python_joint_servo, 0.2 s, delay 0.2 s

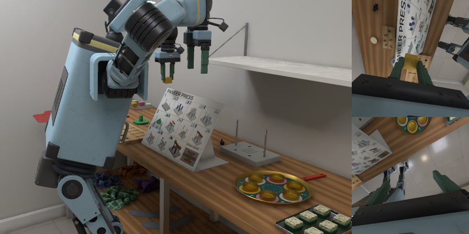R joints 16 121 40 121 -44 100 -133, 290 -320 441, 0 0 -100, 0 -100 0, 110. L joints 124 48 -78 125 113 -103 3, 349 192 328, 0 1 -100, -98 -21 0, 33. Torso joints 467. Base. Camera -183 -1493 603, 31 92 -25, 95 -32 2
right.servo_j([0.284, 2.117, 0.694, 2.112, -0.766, 1.743, -2.314])
right.gripper.move(0.110)
left.servo_j([2.168, 0.838, -1.365, 2.189, 1.963, -1.795, 0.058])
left.gripper.move(0.033)
torso.move(0.467)
base.move(0.000, 0.000, 0.000)

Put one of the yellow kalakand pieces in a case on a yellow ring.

right.servo_j([0.282, 2.118, 0.694, 2.111, -0.766, 1.742, -2.314])
left.servo_j([2.168, 0.838, -1.365, 2.188, 1.963, -1.795, 0.057])
left.gripper.move(0.032)
base.move(-0.007, -0.070, -0.019)
